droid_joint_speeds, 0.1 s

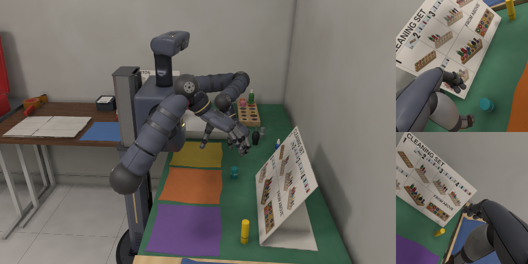R joints 115 99 -57 124 -76 106 -153, 299 -420 356, 0 0 -100, 100 0 0, 96, tips 15 -12 123, 21 106 124, 4 106 125, -13 107 122, -28 104 102. L joints 93 19 -90 130 58 -78 75, 368 -59 139, -1 0 -100, -77 63 1, 50, tips 15 -14 124, 23 -79 126, 7 -79 125, -10 -40 66, -22 -39 60. Torso joints 602. Base. Camera 299 -1293 842, -7 89 -45, 100 8 -1

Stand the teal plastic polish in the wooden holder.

[0.00, 0.01, -0.01, 0.01, 0.00, -0.01, 0.00, 0.00, 0.000, 0.000, 0.000, 0.000, 0.000, 0.000, 0.000, 0.000, 0.000, 0.000, 0.000, 0.000, 0.000, 0.000, 0.000, -0.22, -0.06, -0.22, -0.06, -0.31, 0.15, -0.01, 0.48, 0.000, 0.000, 0.000, 0.000, 0.000, 0.000, 0.000, 0.000, 0.000, 0.000, 0.000, 0.000, 0.000, 0.000, 0.000, 0.004, 0.000, 0.000, 0.00]
